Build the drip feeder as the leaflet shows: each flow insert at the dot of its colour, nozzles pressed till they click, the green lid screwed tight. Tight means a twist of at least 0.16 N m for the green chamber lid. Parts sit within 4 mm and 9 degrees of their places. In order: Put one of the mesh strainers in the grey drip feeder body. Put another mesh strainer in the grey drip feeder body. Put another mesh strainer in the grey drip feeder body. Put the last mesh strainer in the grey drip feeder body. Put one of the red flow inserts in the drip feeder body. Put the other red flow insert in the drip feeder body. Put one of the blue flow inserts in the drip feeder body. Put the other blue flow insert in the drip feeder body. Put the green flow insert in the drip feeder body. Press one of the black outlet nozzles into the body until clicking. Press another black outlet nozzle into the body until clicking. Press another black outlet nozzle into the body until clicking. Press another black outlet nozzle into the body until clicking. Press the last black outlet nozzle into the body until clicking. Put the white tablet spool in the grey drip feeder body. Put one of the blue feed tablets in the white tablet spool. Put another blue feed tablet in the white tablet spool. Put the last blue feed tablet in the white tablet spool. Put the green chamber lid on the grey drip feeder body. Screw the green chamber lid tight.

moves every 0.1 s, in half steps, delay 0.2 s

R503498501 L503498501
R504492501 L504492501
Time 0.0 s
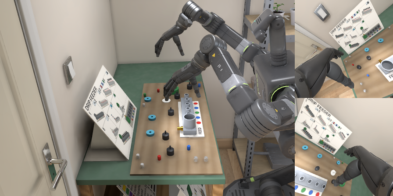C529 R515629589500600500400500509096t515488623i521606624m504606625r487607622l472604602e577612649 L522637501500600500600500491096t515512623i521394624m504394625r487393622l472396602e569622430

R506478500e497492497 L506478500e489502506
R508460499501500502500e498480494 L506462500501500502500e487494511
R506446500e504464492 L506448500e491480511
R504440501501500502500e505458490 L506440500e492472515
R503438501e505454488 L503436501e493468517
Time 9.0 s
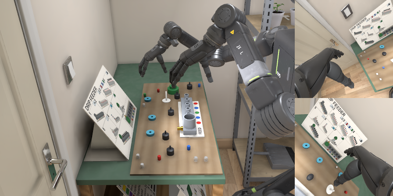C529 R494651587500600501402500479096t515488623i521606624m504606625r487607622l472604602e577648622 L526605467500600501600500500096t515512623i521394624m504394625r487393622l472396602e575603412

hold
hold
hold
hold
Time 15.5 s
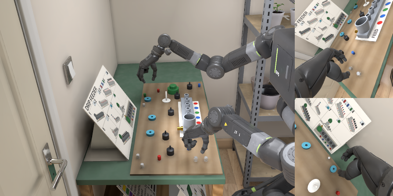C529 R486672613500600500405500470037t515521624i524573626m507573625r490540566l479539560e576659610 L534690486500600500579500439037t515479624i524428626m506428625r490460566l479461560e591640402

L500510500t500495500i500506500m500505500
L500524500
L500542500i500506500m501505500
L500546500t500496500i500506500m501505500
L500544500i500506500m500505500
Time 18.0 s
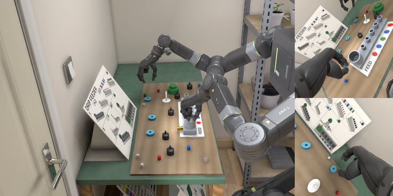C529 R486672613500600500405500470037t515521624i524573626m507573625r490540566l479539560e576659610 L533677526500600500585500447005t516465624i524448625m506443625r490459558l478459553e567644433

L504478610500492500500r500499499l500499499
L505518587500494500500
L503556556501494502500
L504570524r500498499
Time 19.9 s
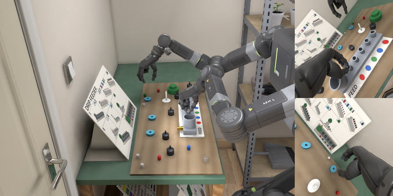C529 R486672613500600500405500470037t515521624i524573626m507573625r490540566l479539560e576659610 L533684553500600500589500454005t516465624i524448625m506443625r490457556l478458551e561647462

L502508499
L501506497
Le497494499
hold
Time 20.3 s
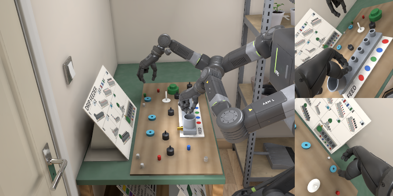C529 R486672613500600500405500470037t515521624i524573626m507573625r490540566l479539560e576659610 L533687553500600500589500454005t516465624i524448625m506443625r490457556l478458551e562649463

hold
hold
Lt500491497i499504498m500506497
L501498497500498500500t500497499i500501499m500502499
Lt500501500i500499500m500499500
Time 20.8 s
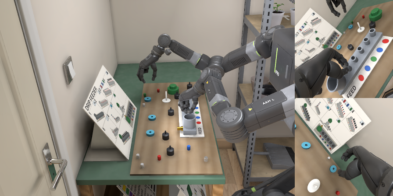C529 R486672613500600500405500470037t515521624i524573626m507573625r490540566l479539560e576659610 L533687553500600500589500454005t516465624i524448625m506443625r490457556l478458551e561648462

L502496499500498500500t500501500i500499500m500499500
L502494499t500502500i500498500m500498500
L502490499t500502500i500497500m500498500
L503476497t500506500i500492500m500494500r500501501l500501501
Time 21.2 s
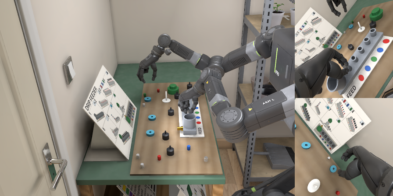C529 R486672613500600500405500470037t515521624i524573626m507573625r490540566l479539560e576659610 L533687553500600500589500455008t515467624i524447625m506442625r490457556l478458551e561648463

L504458492t500511500i500485500m500489500r500501502l501502504
L507446468t500511500i500484500m500488500r500502506l500501503
L510444440t500506500r500501504l501502505
L514464412r500501507l500500503
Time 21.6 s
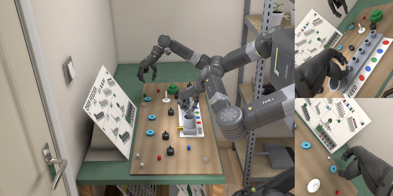C529 R486672613500600500405500470037t515521624i524573626m507573625r490540566l479539560e576659610 L533683553500600500589500455021t515473624i524438625m506435625r490458557l478459552e561646463

L517486396r500501505l500500503e515494403
L518504387r500501503l500500502
L518506385500502500500r500500502
L518506387
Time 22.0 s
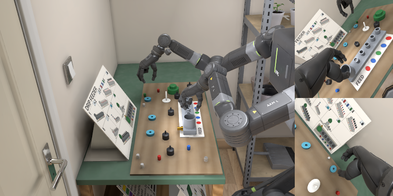C529 R486672613500600500405500470037t515521624i524573626m507573625r490540566l479539560e576659610 L535676539500600500589500455037t515479624i524427625m506427625r490459564l478460557e562644449

L518508387l501500501
L518508387
L518508387e567480394
L518508385l500501501
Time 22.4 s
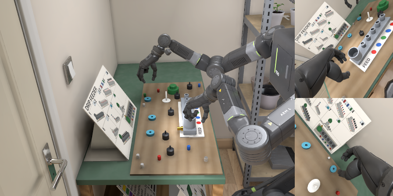C529 R486672613500600500405500470037t515521624i524573626m507573625r490540566l479539560e576659610 L539678517500600500589501454037t515479624i524427625m506427625r490459566l478460558e570644427

L519514389
L516530407
L513546424
L507550458499502498500
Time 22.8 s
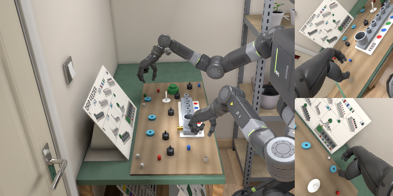C529 R486672613500600500405500470037t515521624i524573626m507573625r490540566l479539560e576659610 L542680495500600501589501454037t515479624i524427625m506427625r490459566l479461560e585640407

L503544482
L499526498
hold
L503498501
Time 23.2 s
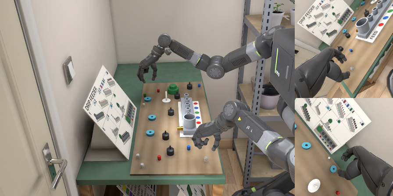C529 R486672613500600500405500470037t515521624i524573626m507573625r490540566l479539560e576659610 L543689485501600500588500453037t515479624i524427625m506427625r490459566l479461560e595640400

hold
hold
hold
hold
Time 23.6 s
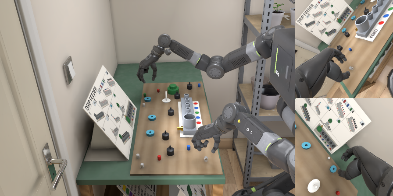C529 R486672613500600500405500470037t515521624i524573626m507573625r490540566l479539560e576659610 L543690485501600500588500453037t515479624i524427625m506427625r490459566l479461560e595641400

L501498502
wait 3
L500512500t500496500i500503500m500505500
L500526500
L500542500i500503500m500505500
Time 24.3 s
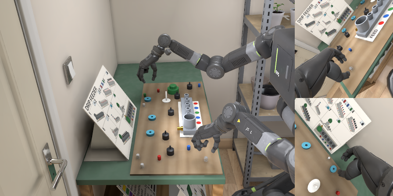C529 R486672613500600500405500470037t515521624i524573626m507573625r490540566l479539560e576659610 L543690486500600500588500453037t515479624i524427625m506427625r490459566l479461560e595641400

L502546499t500497501i500503501m500505500
L503542501i500503501m500505500
L502532499t500496500i500504500m500505500
L503516501t500494500i500506500m500505500
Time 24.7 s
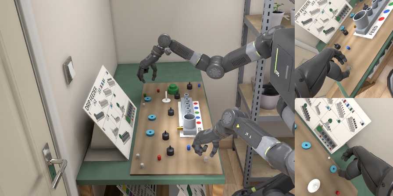C529 R486672613500600500405500470037t515521624i524573626m507573625r490540566l479539560e576659610 L543697486501600500588499453028t515475624i524431625m506433625r490459566l479461560e596644401

Li500506500m500505500
L502498499t499495500i500505500m500505500
Lt499495500i500506500m500505500
Lt500495500i500506500m500505500
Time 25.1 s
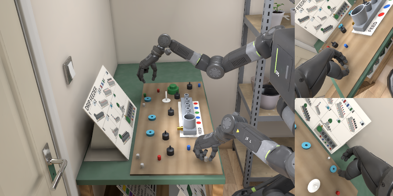C529 R486672613500600500405500470037t515521624i524573626m507573625r490540566l479539560e576659610 L543702486501600500588500453017t516470625i524437626m506440625r490459566l479461560e596646402

Lt500494500i500506500m500505500
Lt500498499i499502499m500501499
L502496499t501492497i498504498m500502498r500500499l500500499
L502478499t502487495i498506497m500504497r500500497l501500497e495486497
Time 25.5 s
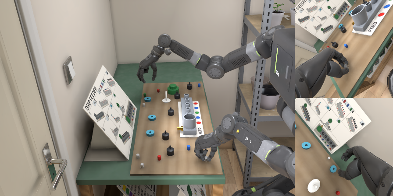C529 R486672613500600500405500470037t515521624i524573626m507573625r490540566l479539560e576659610 L543702486501600500588500453008t515466625i525442626m506445626r490459566l479461560e597646402

L501452502t502484495i498508497m499506497e490476495
L501420504t502486495i498509497r500500497l501499497e484466495
L500402513r500500497l501499497e475466502
L496404541m500504498e450478527
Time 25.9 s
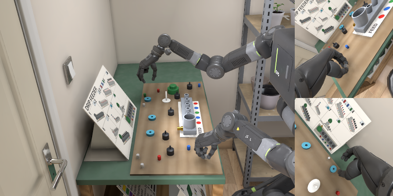C529 R486672613500600500405500470037t515521624i524573626m507573625r490540566l479539560e576659610 L543698485501600500588500453006t515464624i524442626m506446625r490459564l479461557e596644401

L495422575i498511496r500500497l500500498e424496558
L493452603e408512586
L491474616t501488496m500502499r499500497l500500498e409520603
L491490623e417522613
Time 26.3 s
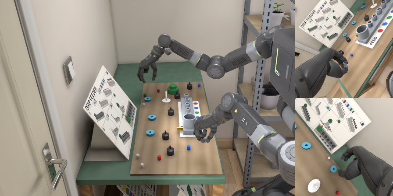C529 R486672612500600500405500470037t515521624i524573626m507573625r490540566l479539560e576659610 L542681493500600500588500453004t515463624i524441626m506448624r491460561l479460554e587640405

L492492625e425516621
L491492623r500499498l500499499
L491490623
L491490621501500502500
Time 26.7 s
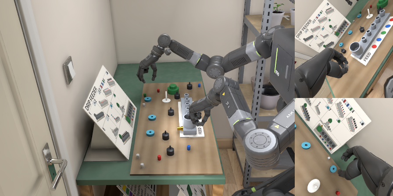C529 R486672613500600500405500470037t515521624i524573626m507573625r490540566l479539560e576659610 L540678516501600500588499453004t514463624i524441626m506448624r490460558l479460552e571643426

L491492621t502488496m500502500r500499499l500499499
L491492621e474492622
L491492621e482486621
L491490621i498512496r500498499e488478619
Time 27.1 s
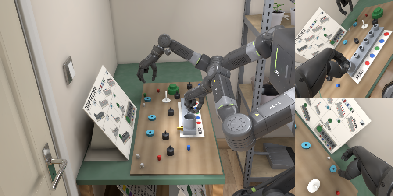C529 R486672613500600500405500470037t515521624i524573626m507573625r490540566l479539560e576659610 L538676539501600500588499453004t514463624i524441626m506448624r490459557l478459551e562644450

L492496618e491458614
L493512607e493448597
L493532588e502462584
L494546554e509498554
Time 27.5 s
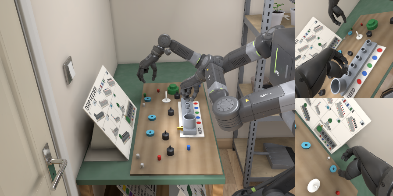C529 R486672613500600500405500470037t515521624i524573626m507573625r490540566l479539560e576659610 L536675563501600500588499453003t514463624i525442626m506448625r490457556l478458551e559640473

L499544521
L500528500
hold
hold
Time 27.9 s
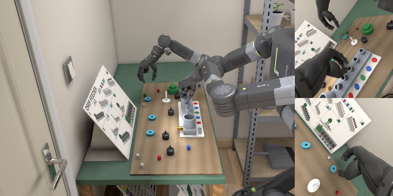C529 R486672613500600500405500470037t515521624i524573626m507573625r490540566l479539560e576659610 L534683576500600499588500453003t514463624i525442626m506447625r490457556l478458551e559637484

hold
hold
hold
hold
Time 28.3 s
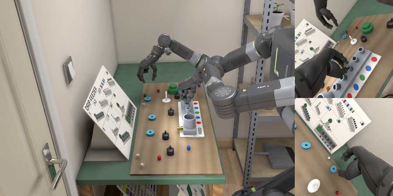C529 R486672613500600500405500470037t515521624i524573626m507573625r490540566l479539560e576659610 L534684576500600500588500453003t514463624i525442626m506447625r490457556l478458551e560638484

L503498495t504488496i496512495
hold
hold
Li498511496m501501499
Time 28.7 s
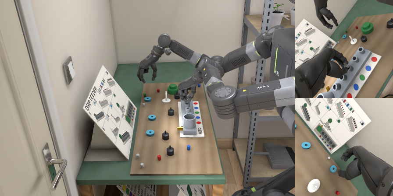C529 R486672613500600500405500470037t515521624i524573626m507573625r490540566l479539560e576659610 L534684576500600500588500453003t514463624i524442626m506448625r490457556l478458551e560638484

hold
hold
L503500497i497512495
L503502495
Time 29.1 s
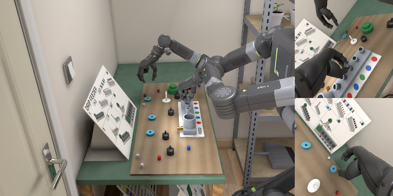C529 R486672613500600500405500470037t515521624i524573626m507573625r490540566l479539560e576659610 L534684576500600500588500453004t515463624i525442626m506447624r490457556l478458551e560638484

L503508495
L503508495
L503508497
L502506499
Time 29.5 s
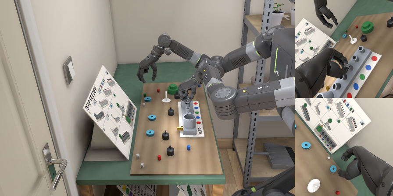C529 R486672613500600500405500470037t515521624i524573626m507573625r490540566l479539560e576659610 L534686575500600500588500453004t515463624i525442626m506447624r490457556l478458551e560638483

L502502499
hold
hold
hold
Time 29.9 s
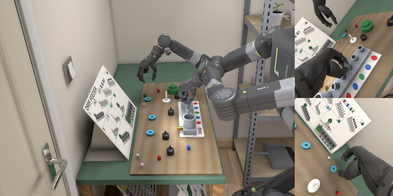C529 R486672613500600500405500470037t515521624i524573626m507573625r490540566l479539560e576659610 L534687575500600500588500453004t515463624i525442626m506447624r490457556l478458551e560639483

hold
Lt503491497i497511496m500500501
L504498499t503493498i497509497m500499501
Li497510497
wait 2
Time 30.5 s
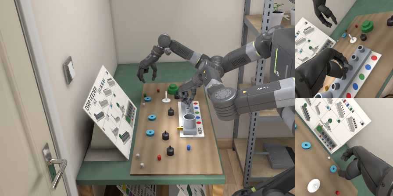C529 R486672613500600500405500470037t515521624i524573626m507573625r490540566l479539560e576659610 L534687575500600500588500453004t515463624i524441626m506447625r490457556l478458551e560639483

L502498499500498500500t501496499i499505498
L502498499500496500500t499500500i500500499m500499500
Lt500501500i500499500
R501498496 L504496499t500502500i500498500m500498500
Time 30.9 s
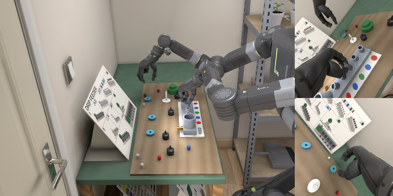C529 R486672613500600500405500470037t515521624i524573626m507573625r490540566l479539560e576659610 L534687575500600500589500454005t515464624i525441626m506447625r490457556l478458551e560639484

R491506484500490500500 Lt501502500i500498500m500497500
R479518467500478500500 L501490497t501503500i500498500m500496500
R471530455500466500500 L498474492t500508500i499493499m500487500r500502504l500501503
R468540452500462500500 L492460482t500513500i499489499m500481500
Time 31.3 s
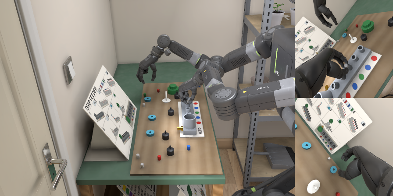C529 R485673611500600500406500466037t515521624i524573626m507573625r490540566l479539560e575659610 L535687575500600500589500455010t515466624i525438626m506445625r490457556l478458551e560639484

R470550453500458500500 L474464452500498500500m500486500r500502507l501502506
R477558461501460502500 L458480421500496500500t500506500m500493501r500500504e484486432
R486556477501468502500 L442494397500494500500r500500504l500500503
R496546487500478500500 L441504395500496500500l500500502
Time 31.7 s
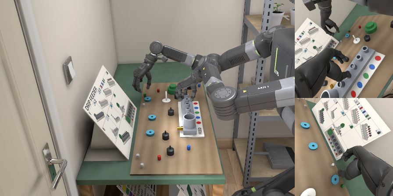C529 R478684602500600500419500441037t515521624i524573626m507573625r490540566l479539560e569653605 L530681568500600500590500456037t515479624i524427625m506427625r490459562l479461556e558637477

R501526497 L440508393500496500500r500500502l500500502
L443510394500494500500
R503498501499500503500 L440510393500494500500r500501501e507496418
L440510393500494500500r500501501e510494421
